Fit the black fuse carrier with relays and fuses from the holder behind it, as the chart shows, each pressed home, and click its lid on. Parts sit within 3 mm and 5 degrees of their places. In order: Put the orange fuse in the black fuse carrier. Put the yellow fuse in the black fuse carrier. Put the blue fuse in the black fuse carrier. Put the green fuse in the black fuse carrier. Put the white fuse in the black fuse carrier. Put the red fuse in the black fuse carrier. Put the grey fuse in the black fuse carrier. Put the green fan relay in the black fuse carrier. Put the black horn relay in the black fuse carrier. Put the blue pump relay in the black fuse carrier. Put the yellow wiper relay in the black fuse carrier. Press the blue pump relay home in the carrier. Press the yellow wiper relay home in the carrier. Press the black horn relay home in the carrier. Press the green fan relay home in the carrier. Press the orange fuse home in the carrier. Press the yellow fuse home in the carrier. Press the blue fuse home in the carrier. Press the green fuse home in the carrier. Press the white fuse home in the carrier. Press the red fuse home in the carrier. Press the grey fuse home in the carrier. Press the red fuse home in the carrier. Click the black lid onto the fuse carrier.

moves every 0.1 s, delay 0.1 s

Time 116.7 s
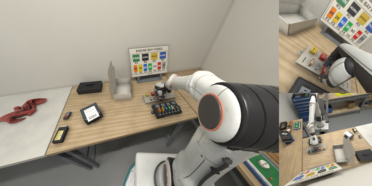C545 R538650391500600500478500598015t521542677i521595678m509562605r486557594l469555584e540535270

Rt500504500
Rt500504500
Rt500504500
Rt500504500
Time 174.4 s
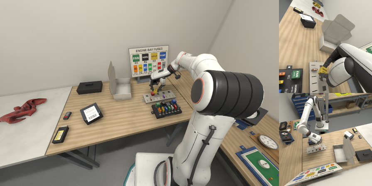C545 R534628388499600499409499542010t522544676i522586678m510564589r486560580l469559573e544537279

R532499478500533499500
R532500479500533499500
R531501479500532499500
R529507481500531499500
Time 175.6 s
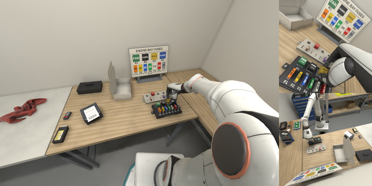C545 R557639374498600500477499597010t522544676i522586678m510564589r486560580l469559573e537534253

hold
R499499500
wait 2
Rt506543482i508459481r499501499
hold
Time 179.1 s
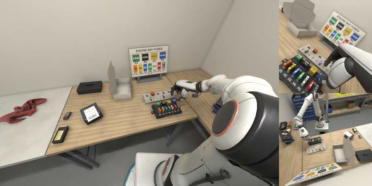C545 R567631374485598512454482587021t522536676i521597678m509560603r486557594l469556584e542534261

Rm499501502
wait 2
Rt501501500i500502500
Rt529506500i500521501m500501513r500500503
Rt560539486i502559493m497525555r499504534l501498511
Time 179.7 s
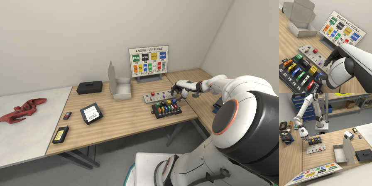C545 R567631374485598512454483587023t528537677i522602678m509561608r486557594l469556584e542534261

Rt570566463i508587473m496593571r493551573l493518550
Rt543585442i512580462m494640534r489626556l479572561
Rt502576441i512544472m501630483r489635514l468612527
Rt482550460i509515487r496596472l476595491
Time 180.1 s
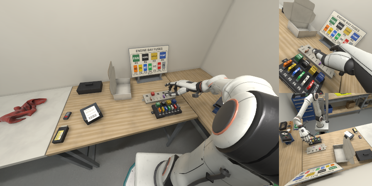C545 R567631374485598512454483587050t598624622i533697645m503694665r475668665l449621649e542534262

Rt487521484i504503496m503515488r501523486l489545479
Rt494498504i496482516m500480515r502499501l498511491
Rt495474517i487439536m499417531r502455524l502484511
Rt481454519i487393536m501366492r506391507l513435519
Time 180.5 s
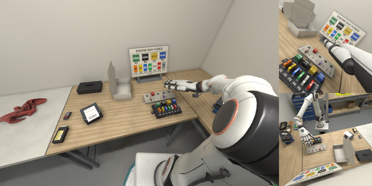C545 R567631374485598512454483587022t581638615i530678661m506684669r476685656l439665630e542534261

Rt463439507i494392517m503377446r509374459l526395486
Rt459444493i500434501m502433435r508412426l524410448
R500499500t470463490r504469439l523457444
Rt484481493i500497499m501498490l508493467
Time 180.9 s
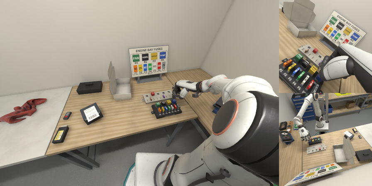C545 R567631374485598512454483587000t539570618i524576679m508562614r485558601l468555596e542534261

Rt492493497i500497499m501499497r500499493l501500489
R502501499501499501500t496496498m501499497l500501495
R508503500503495503500i501494498m500500494l500500498
R512507500505492504500i501494498l500500499
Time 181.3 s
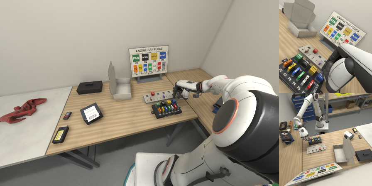C545 R568632374483598513452480585000t530563614i524572678m509561609r485557594l469555585e544534264

R510511500504493504500i501494499
R506511500502495503500i500496499m500500499
R503507500501497502500i500499500
Ri500501500
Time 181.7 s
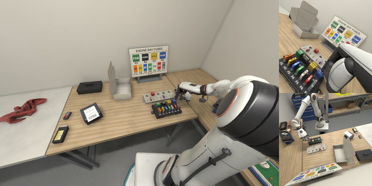C545 R571636374477596516446474580000t530563614i525566676m509562606r485557594l469555585e549536270

hold
hold
R500505498
R501510497i499502501
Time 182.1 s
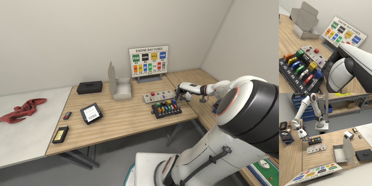C545 R571637374477596516446474580000t530562614i525565676m509562606r485557594l469555585e550536270

R501510497
R500508498
R499507499
R499511499
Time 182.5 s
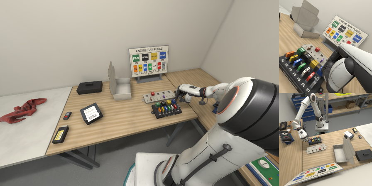C545 R571640374477596516446474580000t530563614i525565676m509562606r485557594l469555585e551536271

R499514499
R499516499i499506502
R499515499i499503501
hold
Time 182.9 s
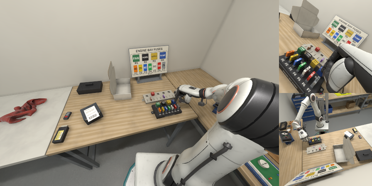C545 R571641374476596517447473580000t530563614i525567676m509562606r485557594l469555585e551536272

R499512499i499503501
R499507499
R499501500
R498495500
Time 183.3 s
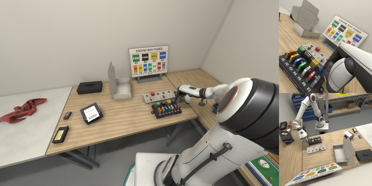C545 R571641373477596516446474580000t530563614i524568677m509562606r485557594l469555585e551536271

R490487498
R481482495i500499500
R474488493
R473498493
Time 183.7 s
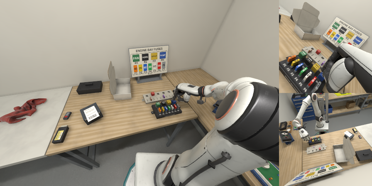C545 R564636372477596516446474580000t530563614i524567677m509562606r485557594l469555585e545535265

R483501495
R494500498
hold
hold
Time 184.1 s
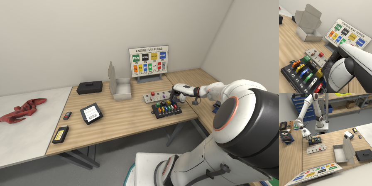C545 R559636371477596516446474580000t530563614i525567676m509562606r485557594l469555585e543534263

R501505500
R502510500
R501510500
R500507500
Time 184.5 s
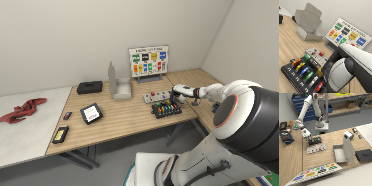C545 R560639371477596515446474580000t530563614i525567676m509562606r485557594l469555585e544535265

R499508499
R499511498
R499515498
R499517498i499504501
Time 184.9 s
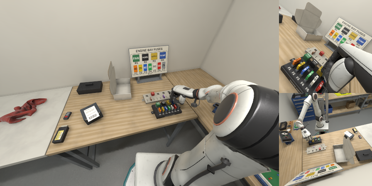C545 R560641371477596516446473580000t530562614i525565676m509562606r485557594l469555585e545535266

R499515499
R499515498i499504502
R499511499i499505502
R499507499
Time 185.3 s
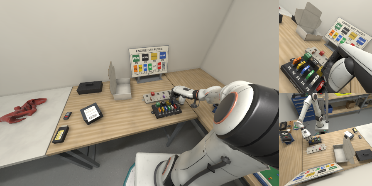C545 R560641371476596517447473580000t530562614i525567677m509562606r485557594l469555585e545535266

R499503500i500503501
R498496500
R490489498
R481483495
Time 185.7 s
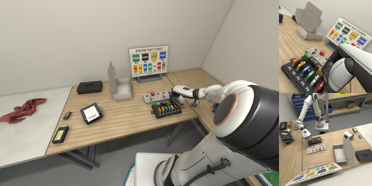C545 R558639370477596516446474580000t530563614i525570677m509562606r485557594l469555585e543535264

R474488492i500499500
R473496492i500498499
R483501495
hold
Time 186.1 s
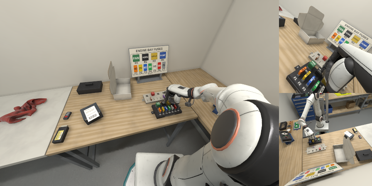C545 R549636368477596516446474580000t530562614i525565676m509562606r485557594l469555585e538534256

R500500500
hold
R500501500
R501505500
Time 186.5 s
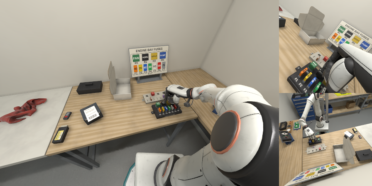C545 R548636368477596516446474580000t530562614i525565676m509562606r485557594l469555585e538534257

R501509500i499502501
R501509500
R500508500
R500508499i500502501
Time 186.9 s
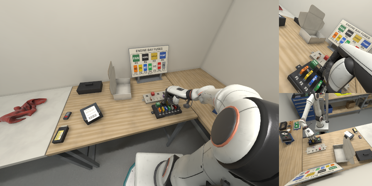C545 R548639368476596516446474580000t530563614i525566676m509562606r485557594l469555585e540534259

R499513498
R499516498
R499518498i499503501
R499516498i499503501
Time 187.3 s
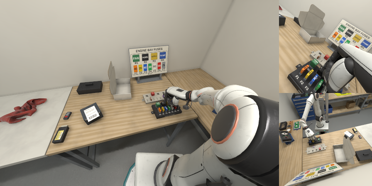C545 R548641369476596517447472580000t530563614i525566676m509562606r485557594l469555585e540534260

Ri499504501
R499513499i499504501
R499508500
R499503500i499505502
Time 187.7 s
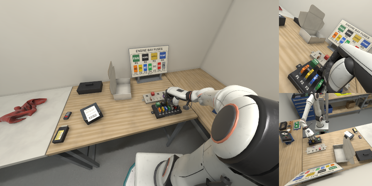C545 R549641368476596517446473580000t530562614i525566676m509562606r485557594l469555585e540534260

R498496500i499506502
R491489498499500499500
R482483496i500501500
R474488492i500497499
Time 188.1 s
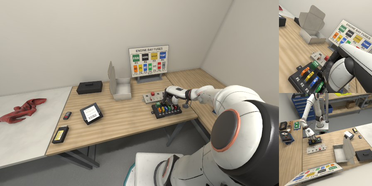C545 R545637367477596515446474580000t530563614i524571678m509562606r485557594l469555585e537534255

R473497492
R483501495
Ri500499500
Ri500499500
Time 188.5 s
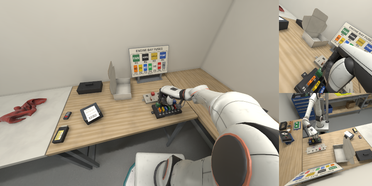C545 R537636365478596515446475580000t530563614i524569677m509562606r485557594l469555585e535534249

hold
R500501500
R500505500
R500509500
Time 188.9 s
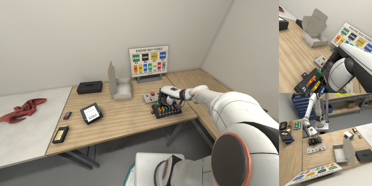C545 R537637365477596515446474580000t530563614i524568677m509562606r485557594l469555585e535534250

R500509500
R500507500
R500508499
R500513498i500499500
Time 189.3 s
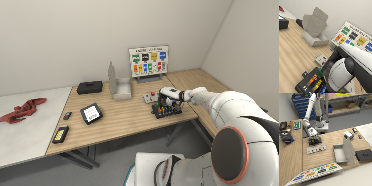C545 R537640366477596516446474580000t530563614i525567677m509562606r485557594l469555585e536534252

R500516498
R500517498i500501500
R500516498
R500516498i499503501
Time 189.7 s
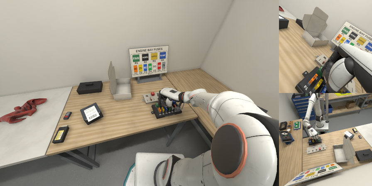C545 R537641366476596517447473580000t530562614i525566676m509562606r485557594l469555585e536534253

R500512498i500502501
R500508499
R500503500i500502501
R500497499i499502501
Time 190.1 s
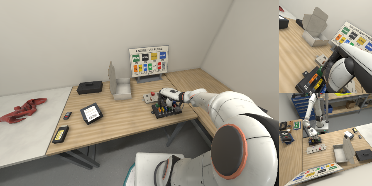C545 R537641365477596516446473580000t530562614i525567677m509562606r485557594l469555585e536534252

R501490497
R501485492
R503490481i500499500
R504498471
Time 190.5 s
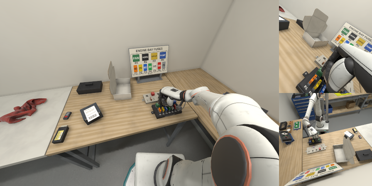C545 R538636361477596516446474580000t530563614i524570677m509562606r485557594l469555585e533535246

R504502472
R503503480
R502502490499499500500
hold
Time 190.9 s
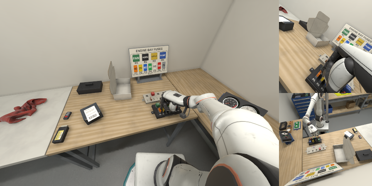C545 R539637352477596516446474580000t530563614i525567676m509562606r485557594l469555585e528536240

hold
hold
R500500500
R500501500
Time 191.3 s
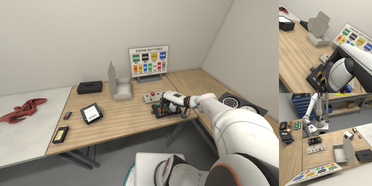C545 R539637352477596515446474580000t530563614i525567676m509562606r485557594l469555585e529536241

R500505500
R500510500
R500510500
R500508500
